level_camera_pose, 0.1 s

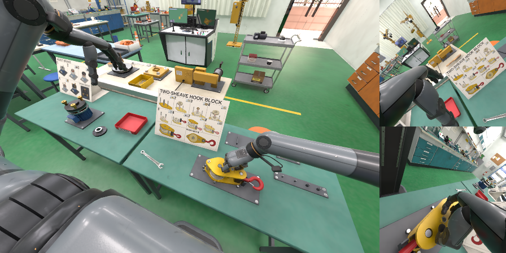R 194 568 254, 0 100 0, -100 0 -5, 12, tips 18 27 108, 26 66 109, 6 44 75, -13 40 66. L -274 191 425, 0 100 0, -40 0 -92, 96, tips 17 13 122, 29 -106 123, 6 -107 125, -18 -107 121. Base. Camera 1438, 0 73 68, 100 0 0
R548642314500600500400500495012t500500500i500500500m500500500r500500500 L432548356500600500460500408096t500500500i500500500m500500500r500500500 B500500500

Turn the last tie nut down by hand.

R548642313500600500414500449012 L431548357500600500460500408096
